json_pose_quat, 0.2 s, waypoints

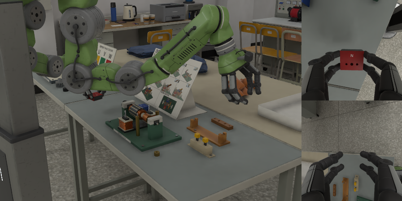R 374 -613 1122, 25 -35 -90, -94 15 -32, 41, tips 19 -29 147, 18 29 147, -18 29 147, -18 -29 147. L 450 314 885, -3 -9 -100, -100 -6 4, 50, tips 19 33 146, 18 -33 146, -18 -33 146, -18 33 146. Base. Camera -551 -1173 1488, 64 69 -34, 72 -69 -2
{"right": {"position": [0.374, -0.613, 1.122], "rotation": [0.014, 0.614, -0.757, 0.223], "gripper": 0.041, "thumb": [0.019, -0.029, 0.147], "index": [0.018, 0.029, 0.147], "middle": [-0.018, 0.029, 0.147], "ring": [-0.018, -0.029, 0.147]}, "left": {"position": [0.450, 0.314, 0.885], "rotation": [0.045, 0.727, -0.685, 0.021], "gripper": 0.050, "thumb": [0.019, 0.033, 0.146], "index": [0.018, -0.033, 0.146], "middle": [-0.018, -0.033, 0.146], "ring": [-0.018, 0.033, 0.146]}, "base": [0.000, 0.000, 0.000]}

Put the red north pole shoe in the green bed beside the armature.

{"right": {"position": [0.373, -0.614, 1.122], "rotation": [0.014, 0.614, -0.757, 0.222], "gripper": 0.042, "thumb": [0.019, -0.028, 0.147]}, "left": {"position": [0.461, 0.265, 0.912], "rotation": [0.033, 0.798, -0.602, 0.010], "gripper": 0.035, "thumb": [0.019, 0.009, 0.139], "index": [0.018, 0.003, 0.133], "middle": [-0.018, 0.003, 0.133], "ring": [-0.018, -0.002, 0.133]}}
